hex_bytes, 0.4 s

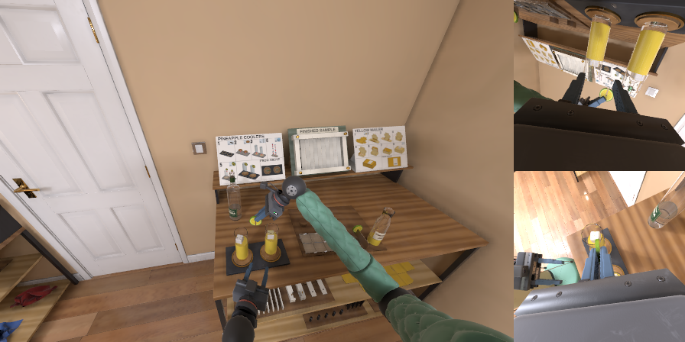R 3 537 517, -64 77 3, 4 0 100, 6. L 6 652 366, 27 14 95, -96 0 27, 50. Base. Camera 802, 0 51 86, 100 0 0

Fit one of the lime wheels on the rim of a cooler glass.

8F879594E9847FC630FFF8008008008008008008AA800800800
